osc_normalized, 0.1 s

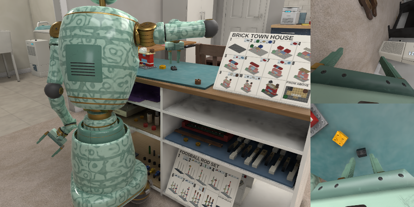R 424 -333 847, -1 0 -100, 56 -83 0, 43. L 18 392 362, -43 63 -64, -4 70 72, 110. Base. Camera -1089 -561 1148, 91 21 -36, 22 -97 -1

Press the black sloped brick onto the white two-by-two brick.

[0.000, 0.000, -0.006, 0.000, 0.000, 0.000, 0.21, 0.000, 0.000, 0.000, 0.000, 0.000, 0.000, -1.00, 0.000, 0.000, 0.000]
